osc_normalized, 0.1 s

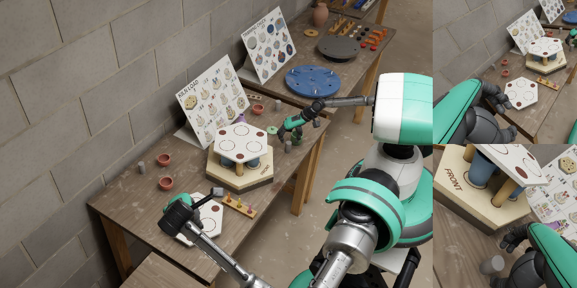R 476 -392 77, 0 1 -100, 86 51 0, 47, tips 15 16 125, 24 78 125, 6 78 125, -10 41 66, -22 39 59. L 374 417 458, -18 -29 -94, -86 50 1, 26, tips 15 -26 124, 24 -67 125, 6 -68 125, -10 -40 66, -21 -39 60. Base. Camera -38 897 1322, 43 -59 -68, -82 -58 -1

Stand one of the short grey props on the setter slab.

[0.000, 0.000, -0.051, 0.000, 0.000, 0.000, 0.18, 0.000, 0.007, 0.000, 0.000, -0.010, 0.000, 0.000, -0.011, 0.000, 0.000, 0.000, 0.000, 0.000, 0.000, 0.000, 0.000, 0.000, 0.000, 0.000, 0.000, 0.000, 0.45, 0.000, 0.000, 0.000, 0.000, 0.000, 0.000, 0.000, 0.000, 0.000, 0.000, 0.000, 0.000, 0.000, 0.000, 0.000, 0.000, 0.000, 0.000]
